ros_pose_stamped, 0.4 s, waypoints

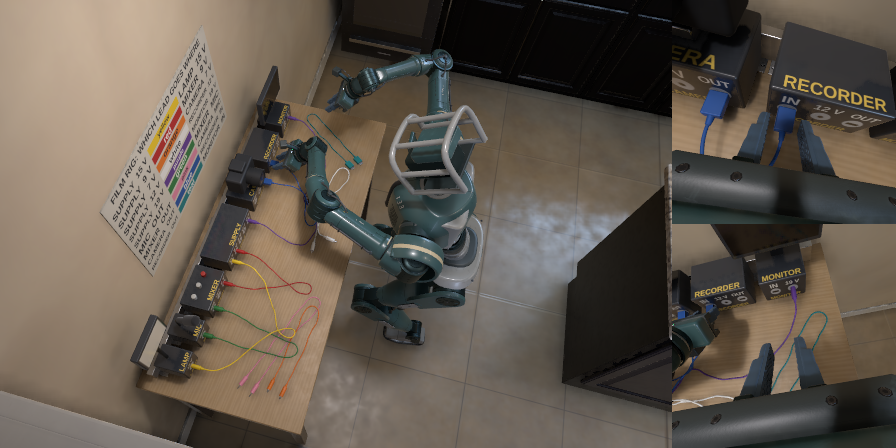R 442 -330 980, 61 1 -79, 2 -100 0, 25. L 589 -137 836, 71 1 -70, 1 -100 0, 34. Base. Camera 138 848 2429, 10 -44 -89, -97 -25 2
right_pose: {position: {x: 0.4423, y: -0.3303, z: 0.9798}, orientation: {x: -0.946, y: -0.010, z: -0.323, w: 0.003}}
right_gripper: {position: 0.0248}
left_pose: {position: {x: 0.5885, y: -0.1372, z: 0.8364}, orientation: {x: -0.922, y: -0.007, z: -0.387, w: 0.001}}
left_gripper: {position: 0.0338}
base: {forward: 0.0000, left: 0.0000, turn_left: 0.000}

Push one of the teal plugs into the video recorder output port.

right_pose: {position: {x: 0.4375, y: -0.3208, z: 0.9671}, orientation: {x: -0.935, y: -0.130, z: -0.328, w: 0.042}}
right_gripper: {position: 0.0648}
left_pose: {position: {x: 0.5407, y: -0.0903, z: 0.8837}, orientation: {x: -0.924, y: -0.007, z: -0.382, w: 0.001}}
base: {forward: 0.0001, left: 0.0000, turn_left: 0.000}
